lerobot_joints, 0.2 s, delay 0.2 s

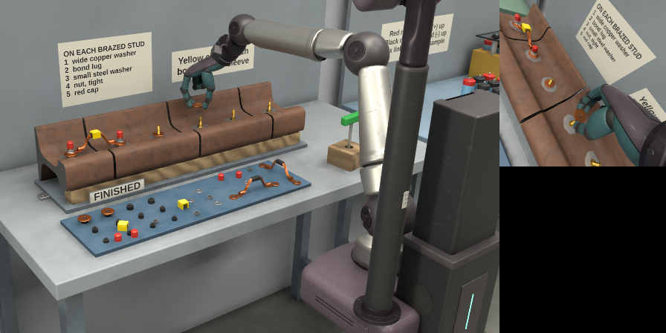R joints 22 34 39 64 -7 54 -23, 677 70 962, 0 0 -100, 86 51 1, 24, tips 15 28 124, 24 67 126, 6 67 125, -9 41 61, -21 40 55. Torso joints 471. Base. Camera -711 1003 1539, 71 -57 -41, -61 -79 4
{"j1.pos": 22.4, "j2.pos": 34.0, "j3.pos": 39.1, "j4.pos": 63.7, "j5.pos": -6.7, "j6.pos": 53.6, "j7.pos": -23.2, "grip.pos": 25, "thumb_x.pos": 14.7, "thumb_y.pos": 28.0, "thumb_z.pos": 124.4, "index_x.pos": 24.1, "index_y.pos": 66.8, "index_z.pos": 125.8, "middle_x.pos": 5.9, "middle_y.pos": 67.0, "middle_z.pos": 124.6, "ring_x.pos": -9.5, "ring_y.pos": 40.9, "ring_z.pos": 61.2, "little_x.pos": -21.4, "little_y.pos": 40.2, "little_z.pos": 55.3, "t1.pos": 471.2, "forward.pos": 0.0, "left.pos": 0.0, "turn_left.pos": 0.0}

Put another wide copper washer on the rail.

{"j1.pos": 23.5, "j2.pos": 35.7, "j3.pos": 38.9, "j4.pos": 64.8, "j5.pos": -6.6, "j6.pos": 51.3, "j7.pos": -25.1, "grip.pos": 10, "thumb_x.pos": 16.7, "thumb_y.pos": 32.0, "thumb_z.pos": 123.4, "index_x.pos": 23.7, "index_y.pos": 64.3, "index_z.pos": 125.0, "middle_x.pos": 6.0, "middle_y.pos": 66.3, "middle_z.pos": 124.4, "ring_x.pos": -9.6, "ring_y.pos": 40.5, "ring_z.pos": 61.3, "little_x.pos": -21.2, "little_y.pos": 40.2, "little_z.pos": 55.3, "t1.pos": 471.2, "forward.pos": -0.2, "left.pos": 0.0, "turn_left.pos": 0.0}
